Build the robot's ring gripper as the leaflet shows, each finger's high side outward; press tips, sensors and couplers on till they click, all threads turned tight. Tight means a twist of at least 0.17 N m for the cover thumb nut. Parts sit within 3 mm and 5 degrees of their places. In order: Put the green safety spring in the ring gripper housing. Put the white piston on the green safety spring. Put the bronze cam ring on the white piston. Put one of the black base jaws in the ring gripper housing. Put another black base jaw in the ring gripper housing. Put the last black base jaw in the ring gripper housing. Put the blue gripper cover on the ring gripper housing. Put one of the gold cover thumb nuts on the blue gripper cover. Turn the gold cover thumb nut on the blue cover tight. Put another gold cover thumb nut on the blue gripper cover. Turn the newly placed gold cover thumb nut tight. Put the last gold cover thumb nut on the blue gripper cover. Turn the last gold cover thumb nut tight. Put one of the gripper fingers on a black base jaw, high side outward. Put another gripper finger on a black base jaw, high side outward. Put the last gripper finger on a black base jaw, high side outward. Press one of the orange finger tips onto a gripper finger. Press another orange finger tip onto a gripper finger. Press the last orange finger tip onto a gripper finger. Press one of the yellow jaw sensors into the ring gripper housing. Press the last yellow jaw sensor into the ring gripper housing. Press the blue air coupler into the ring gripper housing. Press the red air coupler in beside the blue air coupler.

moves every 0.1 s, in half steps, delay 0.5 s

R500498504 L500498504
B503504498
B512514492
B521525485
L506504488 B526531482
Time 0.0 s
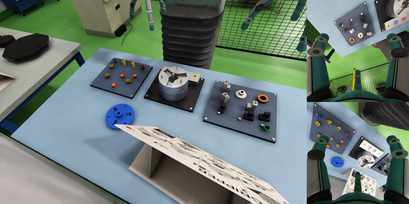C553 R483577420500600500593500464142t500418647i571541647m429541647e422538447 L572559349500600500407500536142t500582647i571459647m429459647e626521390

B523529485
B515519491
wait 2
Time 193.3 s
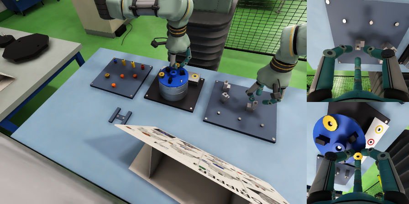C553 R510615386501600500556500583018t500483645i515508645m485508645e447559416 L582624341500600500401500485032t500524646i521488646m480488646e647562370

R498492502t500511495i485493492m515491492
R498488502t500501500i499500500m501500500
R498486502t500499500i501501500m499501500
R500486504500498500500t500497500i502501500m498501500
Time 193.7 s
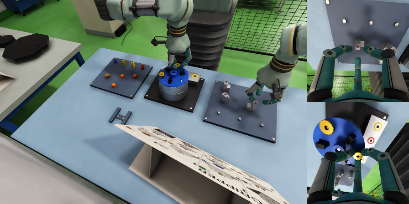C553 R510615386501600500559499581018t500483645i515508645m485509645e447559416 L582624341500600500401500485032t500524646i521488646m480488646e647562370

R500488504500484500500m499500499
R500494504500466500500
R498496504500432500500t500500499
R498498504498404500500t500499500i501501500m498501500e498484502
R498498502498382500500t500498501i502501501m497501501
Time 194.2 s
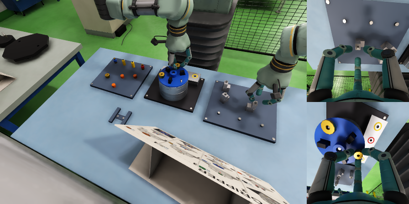C553 R510613386501600500558500581024t500481645i518510646m483510646e447558416 L582624341500600500401500485032t500524646i521488646m480488646e647562370

R498498504498376500500t500497501m497501501
R498500504500392500500i502501501m498501501
R500502504500416498500t500498501
R500502502500448498500
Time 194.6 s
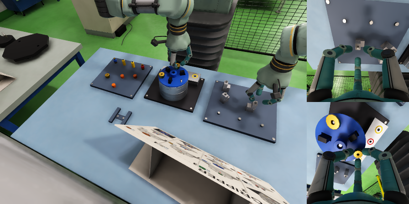C553 R510613386501600500533500594025t500480645i518510646m482510645e447555416 L582624341500600500401500485032t500524646i521488646m480488646e647562370

hold
hold
hold
hold
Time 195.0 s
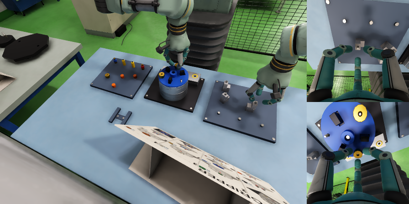C553 R510613386501600500471500596031t500476646i520512647m480511646e447552417 L582624341500600500401500485032t500524646i521488646m480488646e647562370

hold
R498502504t500505500i495497500m504498500
R498504504
Rt500505500i495497500m504498500
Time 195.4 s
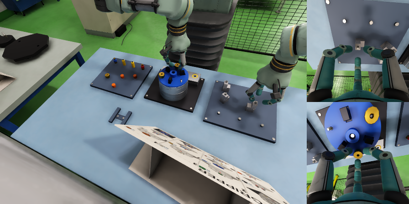C553 R510613386501600500464500593031t500476647i520512647m480511646e447551417 L582624341500600500401500485032t500524646i521488646m480488646e647562370

R500502504500502500500i499499500
R500500504500516500500t500507497i490495495m509495496
R500500504500534500500t500516492i479488487m520489488
R500500504500564500500t500522487i472484480m527485481
R500498504500590502500i473486482m524485483
R500496504500610502500i472486481m525483482
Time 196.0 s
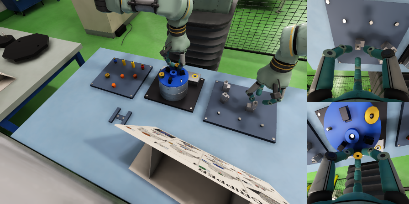C553 R510614386501600500464500593023t500481647i516509647m483510647e446552417 L582624341500600500401500485032t500524646i521488646m480488646e647562370

R500496504500618500500t500522488i471485479m526482481
R500496504500622500500t500522487i470485478m526482480
R498496502500624500500
R500496502502624500500m526481480
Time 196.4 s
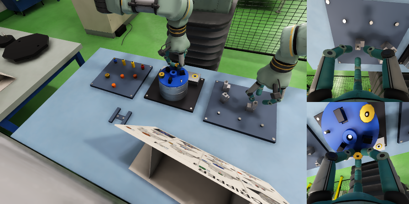C553 R510614386501600500484500599018t500483646i515507646m486510645e446554417 L582624341500600500401500485032t500524646i521488646m480488646e647562370

R500496502502620500500
R500496502500602500500
R500496502500580500500e504530498
R500496502500550500500i469486478m525481480
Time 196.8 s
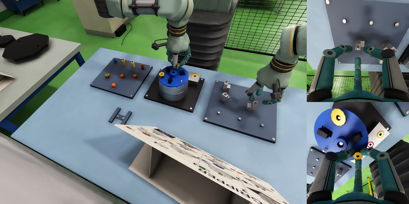C553 R510614386501600500544500590018t500483645i515507646m486510645e447558416 L582624341500600500401500485032t500524646i521488646m480488646e647562370

R500496502500528500500
hold
hold
hold
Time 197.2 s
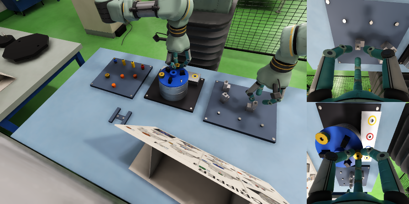C553 R510615386500600500590500544018t500483645i516507646m486510645e447563416 L582624341500600500401500485032t500524646i521488646m480488646e647562370

Ri469487478m524480480
R498496502500508500500
R500496502500546500500
R500496502500582500500
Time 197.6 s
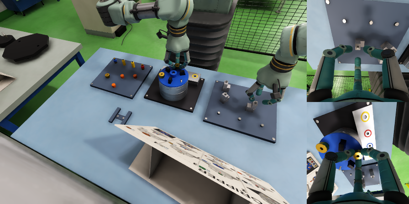C553 R510615386500600500594500533018t500483645i515507646m486510645e447565416 L582624341500600500401500485032t500524646i521488646m480488646e647562370

R500496502500580500500
R500496502500554500500i468488478m524479480
hold
hold
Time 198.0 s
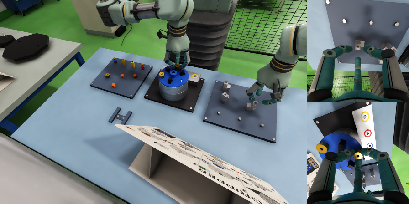C553 R510615386500600500596500528018t500483645i515507646m486510645e447565416 L582624341500600500401500485032t500524646i521488646m480488646e647562370

hold
hold
R498496502500522500500t501522487i467489478m523478480
R498496502500540500500
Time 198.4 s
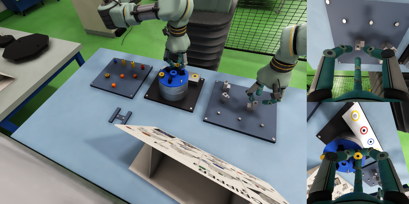C553 R510615386500600500600500496018t500483645i516507646m486510645e448568416 L582624341500600500401500485032t500524646i521488646m480488646e647562370

R498496502500540500500
R500496502500528500500
Rt501522487i467490478m522477480
hold
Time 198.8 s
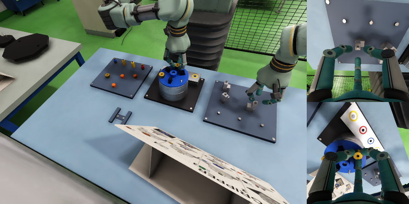C553 R510615386500600500600500493018t500483645i516507646m486510645e448568416 L582624341500600500401500485032t500524646i521488646m480488646e647562370

hold
hold
Rt501517491i475490485m520484486
Rt500506497i490498496m506493496
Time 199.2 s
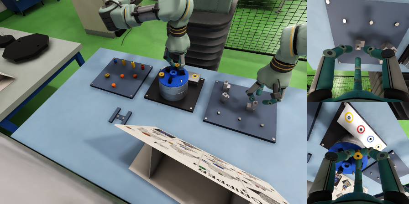C553 R510615386500600501597500476018t500483645i516507646m486510645e448569416 L582624341500600500401500485032t500524646i521488646m480488646e647562370

Rt500499500i500501500m499500500
Rt500498500i501502500m498501500
Rt500498500i502502500m497501500
Rt500498500i502502500m497501500
R498498504t500498500
Ri502502500
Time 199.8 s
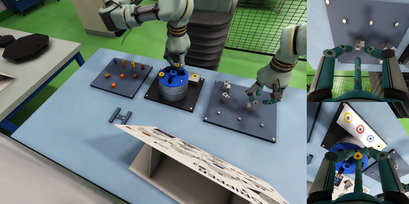C553 R510614386500600501597500474021t500481646i517506646m486511645e448569416 L582624341500600500401500485032t500524646i521488646m480488646e647562370

Rt500498500i501502500m498500501
Ri501503500m497500501
R498494504t500498500
R496480504
R488464504500496500500
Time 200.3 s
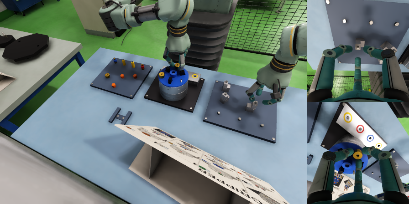C553 R510614386500600501597500474029t500477646i521510646m482513646e448569416 L582624341500600500401500485032t500524646i521488646m480488646e647562370

R456460512498484500500m499500500
R421468521498472500500
R385486528498460500500
R367500533500454500500
R357510535500450500500
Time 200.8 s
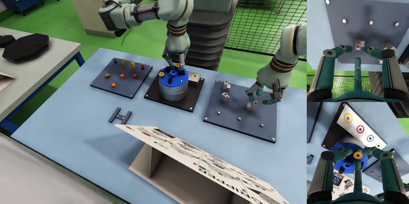C553 R510612386500600501597500474032t500476646i521512646m480513646e448568416 L582624341500600500401500485032t500524646i521488646m480488646e647562370

R355514536500448500500
R355514536500448500500
R355516536500448500500
R353516536500448502500
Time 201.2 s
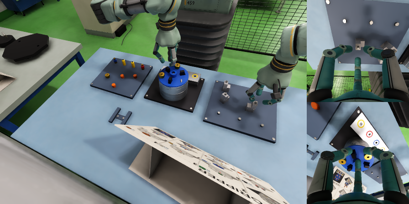C553 R493610390500600500600500495032t500476646i521512646m479513646e436564425 L582623341500600500401500485032t500524646i521488646m480488646e647562370

R353516536500448502500
R353516536500448502500
R353516536500448500500
R353516536500448500500
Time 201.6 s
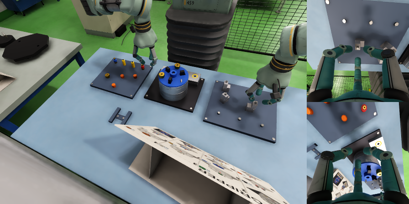C553 R473612394501600500598499519032t500476646i521512646m479513646e422561442 L582624341500600500401500485032t500524646i521488646m480488646e647562370

R353516536500448500500
R355518536498448502500
R365524535498450502500
R393534528498462502500
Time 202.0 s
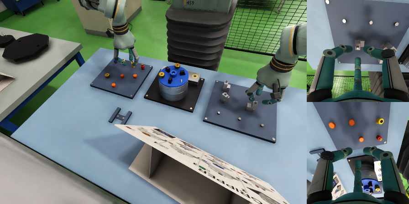C553 R451615399500600500589500545032t500476646i521512646m479513646e413559459 L582623341500600500401500485032t500524646i521488646m480488646e647562370

R429538519500474502500
R462532511
R482518505500492502500
hold
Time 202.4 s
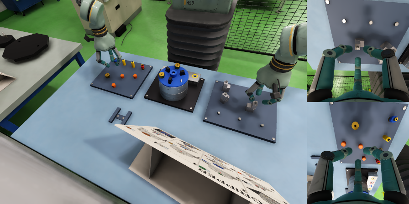C553 R428618404500600500574500568032t500476646i521512646m479513646e409559472 L582623341500600500401500485032t500524646i521488646m480488646e647562370

hold
hold
hold
R502498502
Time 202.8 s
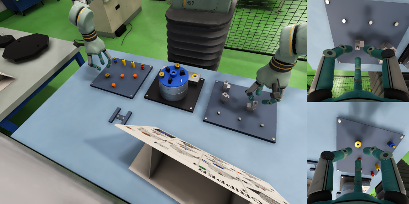C553 R419623406500600500565500576032t500476646i521512646m479513646e409560476 L582623341500600500401500485032t500524646i521488646m480488646e647562370

hold
R504498502
hold
R504498502
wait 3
R502500502500506500500t500499500i501501500m499500500
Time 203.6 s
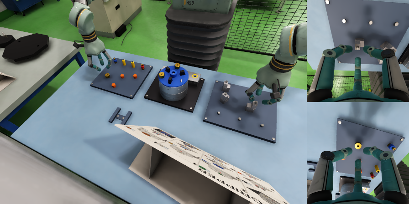C553 R419624406500600500565501576032t500476646i521512646m479513646e409561476 L582623341500600500401500485032t500524646i521488646m480488646e647562370

R502508502500512500500
R502528502500514500500
R502548502500514500500
R502562502500512500500
R500564502
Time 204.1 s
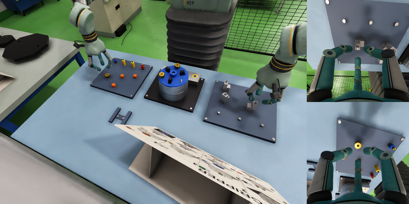C553 R419624406500600500565501576033t500476646i521512646m479513646e409561476 L582623341500600500401500485032t500524646i521488646m480488646e647562370

R500556502
R500546502
R502528502
hold
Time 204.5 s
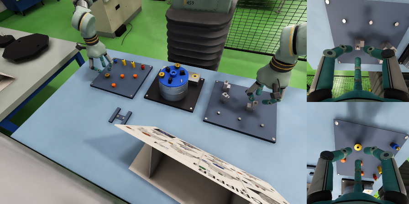C553 R419631406500600500571500570034t500475646i522513647m478513646e409564476 L582623341500600500401500485032t500524646i521488646m480488646e647562370

hold
hold
hold
Rt500503500i497498500m503498500
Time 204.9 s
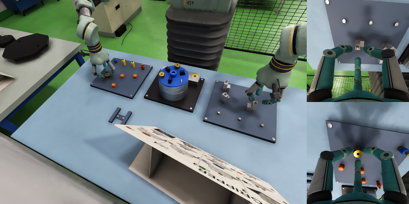C553 R419638406500600500572500569034t500475646i522513647m478513646e409568475 L582623341500600500401500485032t500524646i521488646m480488646e647562370

Rt500504500i496498500m504498500
Ri496498500m504498500
Rt500504500i496498500m504498500
Rt500501500i498499499m502499499
Rt500506498i491495496m508495496
Rt500510496i486492493m513492493
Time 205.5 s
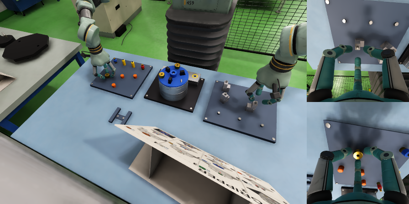C553 R419639406499600500572500569031t500476646i521512647m480512646e409568475 L582623341500600500401500485032t500524646i521488646m480488646e647562370

Rt500508497i489493495m511494495
Rt500509496i488493494m512494494
hold
R502496502
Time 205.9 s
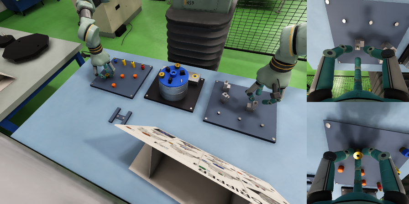C553 R419639406500600500572500569023t500480646i517510646m484510646e409568475 L582623341500600500401500485032t500524646i521488646m480488646e647562370

R506486500500496500500
R512474498500490500500
R528468489500480500500
R545468482500468500500
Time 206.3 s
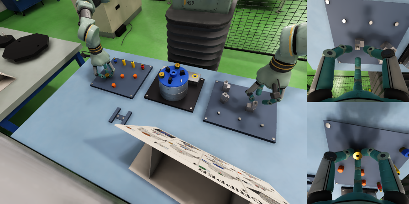C553 R419639406500600500572500569020t500481646i515509646m485509645e409568475 L582623341500600500401500485032t500524646i521488646m480488646e647562370

R559468476500458500500
R567468471500452500500
R571466471500448500500
R573466471500448498500
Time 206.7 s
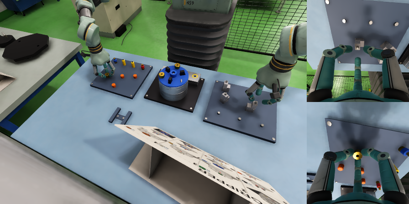C553 R421636405500600500569500572020t500481646i515509646m485509645e409567474 L582623341500600500401500485032t500524646i521488646m480488646e647562370

R573466471500446498500
R573466469500446498500
R573468469500446500500
R573468469500448500500
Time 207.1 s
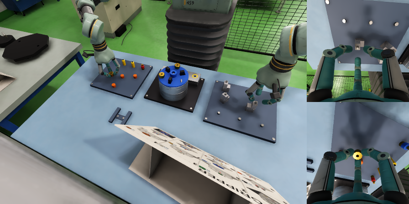C553 R431631400500600500547500588020t500481646i515509646m485509645e410565469 L582623341500600500401500485032t500524646i521488646m480488646e647562370

R573468469500448500500i489493494m511493495
R573466471500448500500
R573466471500446500500
R573468471500446500500
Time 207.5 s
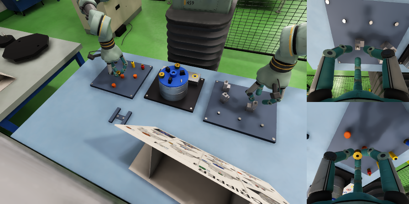C553 R441627396500600500523500597020t500481646i515509646m485509645e413562461 L582623341500600500401500485032t500524646i521488646m480488646e647562370

R573468471500448500500
R571468471500448500500
R571466471500448498500
R571466469498448498500
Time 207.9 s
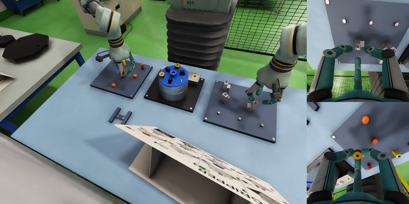C553 R452622391500600500496500600020t500481646i515509646m485508646e416558452 L582624341500600500401500485032t500524646i521488646m480488646e647562370

R573466469498448498500
R573466469498446500500
R571468471500446500500
R571468471500446500500
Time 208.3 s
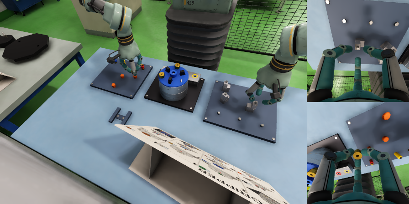C553 R463618386500600500468500595020t500481646i515509646m485508646e422554443 L582624341500600500401500485032t500524646i521488646m480488646e647562370

R571468471500448500500
R571466471500448500500
R573468471500448500500
R571466471498448500500
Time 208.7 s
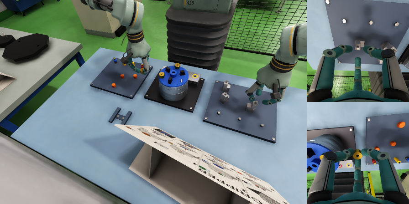C553 R476613380500600500439500580020t500481646i515509646m485508646e428550434 L582624341500600500401500485032t500524646i521488646m480488646e647562370

R571468471498446498500
R571466471498446498500
R571466471500446498500
R571468471500448500500
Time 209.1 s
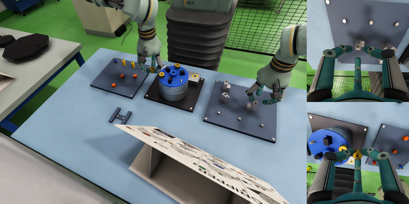C553 R487608375500600500420500560020t500481646i515509646m485508646e436545426 L582624341500600500401500485032t500524646i521488646m480488646e647562370

R571470471500448500500
R571476471500448500500
R565502473498452500500
R555530478498458500500
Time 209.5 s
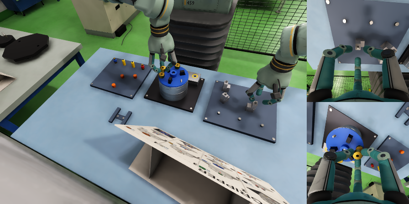C553 R498603370500600500406500534020t500481646i515509646m485508646e445541420 L582624341500600500401500485032t500524646i521488646m480488646e647562370

R538550487498472500500
R520556493
R508540500
R502522502
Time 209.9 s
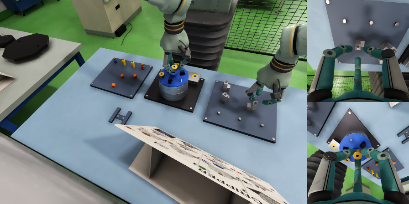C553 R509601366500600500400500508020t500481646i515509646m485508646e456538414 L583624341500600500401500485032t500524646i521488646m480488646e647562370

R500506504500498498500
R500500504
hold
R500498502500500500500
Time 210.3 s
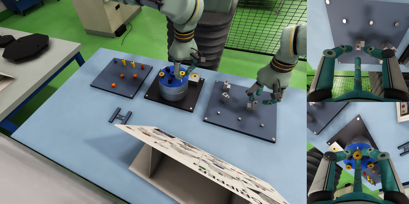C553 R513608364500600500400500499020t500481646i515509646m485508646e460542411 L582624341500600500401500485032t500524646i521488646m480488646e647562370

hold
hold
R494500506t500510495i490493494m511493493
R492502508500502500500
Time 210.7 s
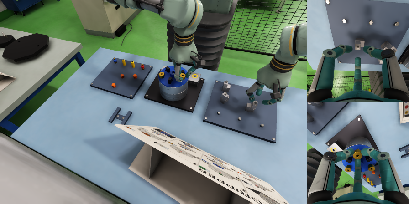C553 R513610364501600500400501498020t500481646i515509646m485508646e460543411 L582624341500600500401500485032t500524646i521488646m480488646e647562370

R492506508500512500500
R496508506500522500500
R498510504500534500500
R500510504500542500500
R500512504500546500500
